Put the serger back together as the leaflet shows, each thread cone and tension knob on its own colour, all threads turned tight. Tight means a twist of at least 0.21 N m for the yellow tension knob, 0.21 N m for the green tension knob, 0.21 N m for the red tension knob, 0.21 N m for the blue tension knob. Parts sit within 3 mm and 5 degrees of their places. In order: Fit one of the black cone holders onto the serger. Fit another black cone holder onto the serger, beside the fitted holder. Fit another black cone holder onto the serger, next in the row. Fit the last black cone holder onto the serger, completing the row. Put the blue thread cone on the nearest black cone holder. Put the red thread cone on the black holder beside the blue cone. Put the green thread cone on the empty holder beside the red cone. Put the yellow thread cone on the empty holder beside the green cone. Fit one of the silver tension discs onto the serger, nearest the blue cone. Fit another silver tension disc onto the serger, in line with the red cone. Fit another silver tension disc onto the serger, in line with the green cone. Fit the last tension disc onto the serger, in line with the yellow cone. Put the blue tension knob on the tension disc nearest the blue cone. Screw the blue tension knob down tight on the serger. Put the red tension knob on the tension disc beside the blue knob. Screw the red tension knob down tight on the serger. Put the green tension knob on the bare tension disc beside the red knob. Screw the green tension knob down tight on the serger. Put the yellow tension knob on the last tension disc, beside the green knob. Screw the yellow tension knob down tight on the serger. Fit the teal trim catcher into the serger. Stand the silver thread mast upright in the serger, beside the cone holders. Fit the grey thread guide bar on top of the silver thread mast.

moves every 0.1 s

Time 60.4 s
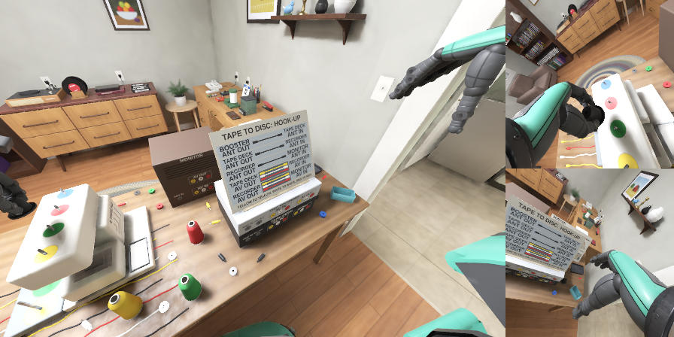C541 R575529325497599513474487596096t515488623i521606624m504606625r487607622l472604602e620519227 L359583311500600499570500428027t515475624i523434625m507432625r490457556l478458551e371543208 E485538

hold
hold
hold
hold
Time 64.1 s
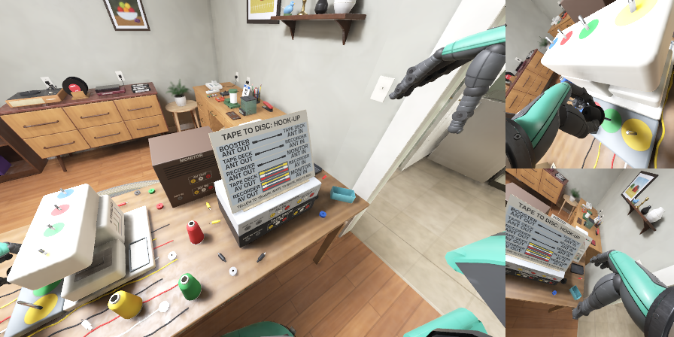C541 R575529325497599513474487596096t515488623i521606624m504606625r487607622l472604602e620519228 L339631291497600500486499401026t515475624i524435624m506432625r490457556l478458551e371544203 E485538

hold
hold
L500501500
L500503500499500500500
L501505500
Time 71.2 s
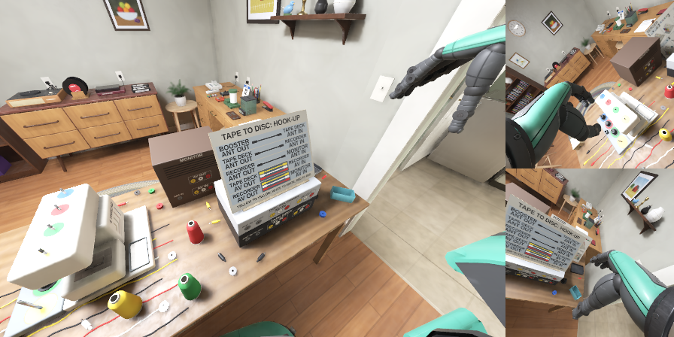C541 R575529325496599513474487596096t515488623i521606624m504606625r487607622l472604602e620519228 L379527274496599512525513404044t515483624i524424625m506424625r490460566l478461559e390515168 E485538

L508511497
hold
L500500500
L500499500500500500500
hold
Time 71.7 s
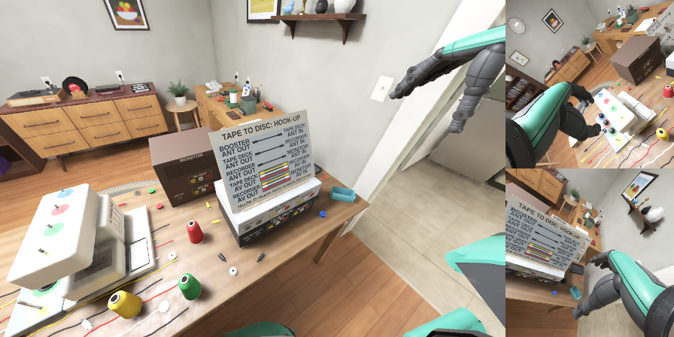C541 R575529325497599513474487596096t515488623i521606624m504606625r487607622l472604602e620519228 L380529273497599512526513404044t515483624i524424625m506424625r490460566l478461559e393515165 E485538

Rr500499500
Ri501500500m501500500r500482501l500495503 L500500500
Ri502500500r501452490l503467506
Ri502500500m502500500r502438461l507440489
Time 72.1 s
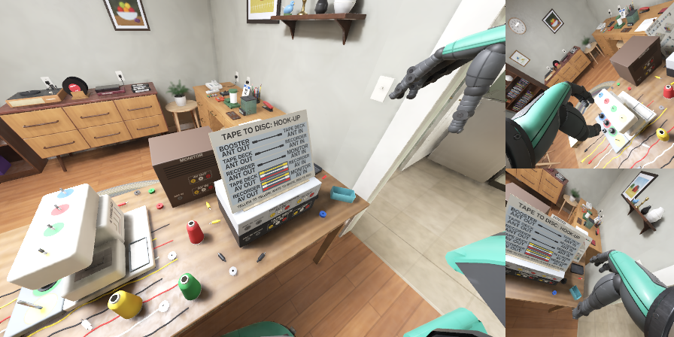C541 R575529325497599513474487596096t515488623i522605624m504606625r488595623l472601604e620519228 L380529273497599512526513404044t515483624i524424625m506424625r490460566l478461559e393515165 E485538

Rr502456449l507443460
Rl502471455
Rr501498481
Rl500501489
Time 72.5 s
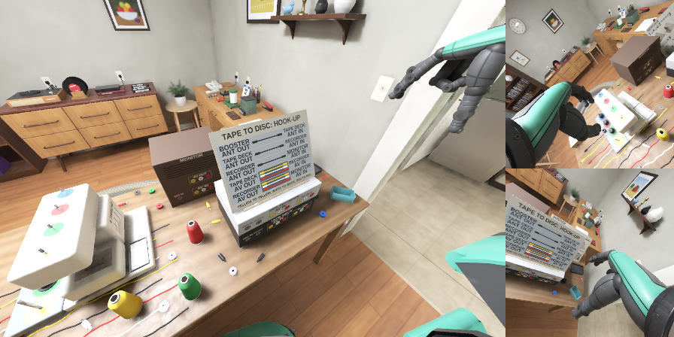C541 R575529325497599513474487596096t515488623i523606624m506606625r490540571l478539564e620519228 L380529273497599512526513404044t515483624i524424625m506424625r490460566l478461559e393515165 E485538

R500501501t500502501i501495501m500498500r500500495l501500495
R499507503500499500500t500507501i501489501m500492500r500500498l501500497
R497515507499498500500t500511501i500486501m500488500
R494527513499496500500t500513501i500488500m500488500
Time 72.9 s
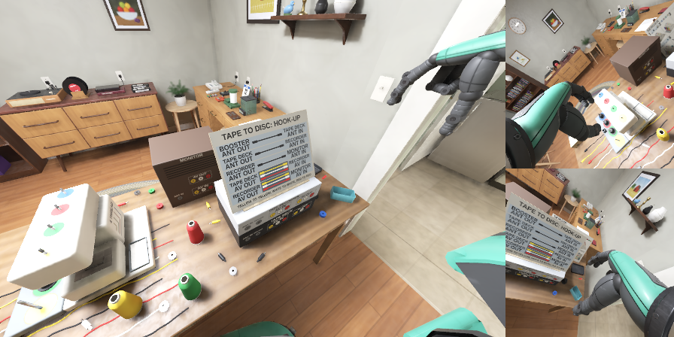C541 R574532326496599512473487595087t515495624i524594626m506599625r490540566l479539560e620519228 L380529273497599512526513404044t515483624i524424625m506424625r490460566l478461559e393515166 E485538

R492538519499494499500t500512500i500489500m500488500
R491546523499493499500t500512500i500491500m500488500
R491549524499492499500t500505500i500495500m500490500
R491550524499492499500t500505500i500497500m500495500
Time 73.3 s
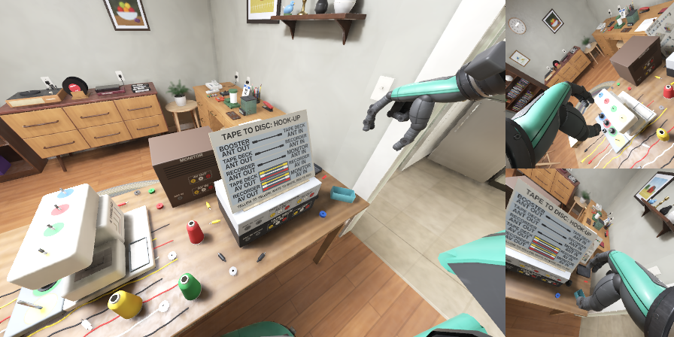C541 R571550335496599510463490592060t515508624i524583626m506584625r490540566l479539560e621520235 L380529273497599512526513404044t515483624i524424625m506424625r490460566l478461559e393515165 E485538

R490550524499492499500m500499500
R490550524499493499500t500514499i499493499m500495499r500500498l500500498
R490550524499493500500t500502500i500499500m500499500r500501500l501500500
R491548523499493500500i500501500r500501500l500500501
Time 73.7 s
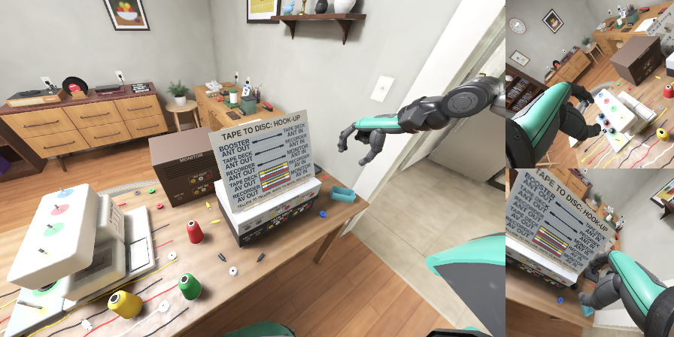C541 R567571345496600507453492588047t515517624i523578625m506580625r490540565l479539559e622523247 L380529273497599512526513404044t515483624i524424625m506424625r490460566l478461559e393515165 E485538

R491545522500493499500r500500501l500500501
R493535517500495499500
R495524512500496499500
R498512506
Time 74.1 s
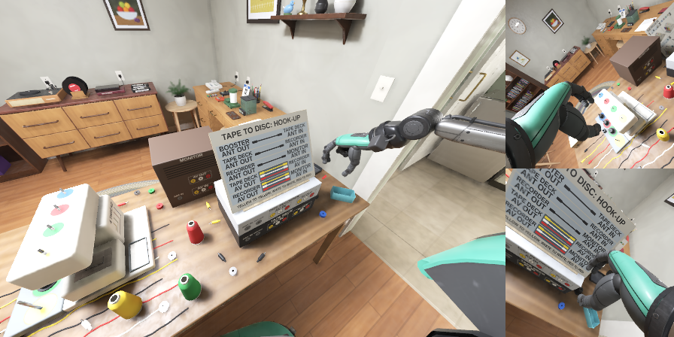C541 R564586352496600505446494584054t515512624i524581625m506581625r490540566l479539560e622529257 L380529273497599512526513404044t515483624i524424625m506424625r490460566l478461559e393515165 E485538

hold
hold
hold
hold
